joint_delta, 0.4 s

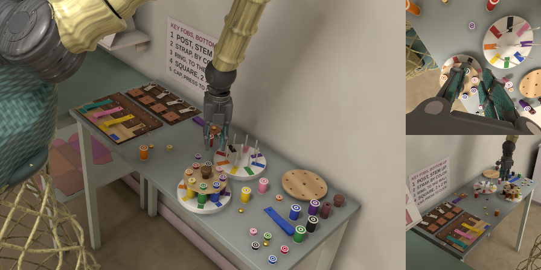R joints 132 30 1 129 82 20 36, 521 -343 160, 2 -2 -100, 64 -77 2, 33. Torso joints 845. Base. Camera -363 -900 905, 68 46 -57, 60 -79 7

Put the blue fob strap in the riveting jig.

R545560381453614460163500 B500500500
